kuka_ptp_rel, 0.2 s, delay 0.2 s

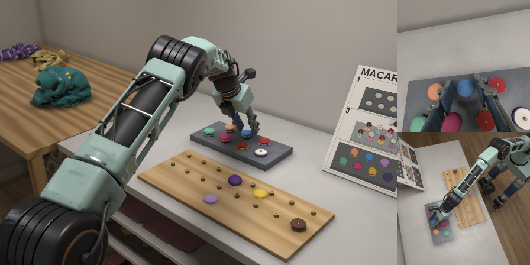R joints 2 61 19 53 -38 38 -145, 843 57 858, 55 -7 -83, -14 -99 0, 42. Torso joints 275. Camera -259 -383 1421, 78 43 -44, 47 -88 -3

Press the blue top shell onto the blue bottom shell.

PTP_REL {A1 0.20, A2 -0.71, A3 0.14, A4 0.56, A5 0.11, A6 0.20, A7 -0.09}
